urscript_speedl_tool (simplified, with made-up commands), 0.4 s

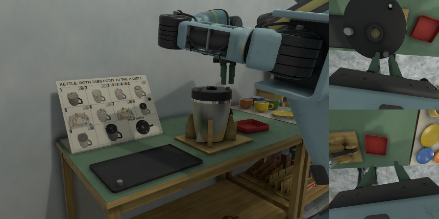R 468 93 1238, 0 100 -1, 71 0 71, 54. L 247 131 1017, 1 100 0, 90 -1 44, 26. Base. Camera 395, 0 23 97, 100 0 0

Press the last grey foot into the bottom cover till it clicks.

right: speedl(in_tool([0.000, 0.000, 0.000, 0.00, 0.00, 0.00]), a=5)
right: rq_move(130)
left: speedl(in_tool([-0.056, -0.203, -0.021, -0.01, 0.00, 0.27]), a=5)
left: rq_move(177)
set_base([0.000, 0.000, 0.000])
